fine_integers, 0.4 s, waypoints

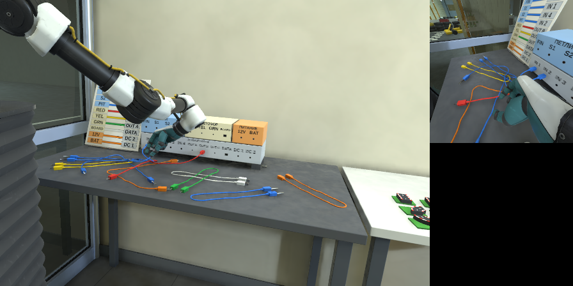R 397 -425 83, -32 51 -80, 85 53 0, 16, tips 15 25 125, 15 69 126, 6 44 74, -10 40 66, -22 39 59. Base. Camera -743 -567 395, 97 -9 -23, -8 -99 6
39695,-42509,8315,-12269,-22273,-4182,1580,1510,2538,12456,1490,6870,12567,640,4365,7400,-1013,3996,6569,-2161,3926,5935,0,0,0

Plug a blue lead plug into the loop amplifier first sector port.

38449,-38839,6100,-8286,-23527,-2894,1624,1496,2540,12458,1472,6832,12563,631,4411,7370,-1017,3988,6569,-2140,3892,5906,10,-4,1
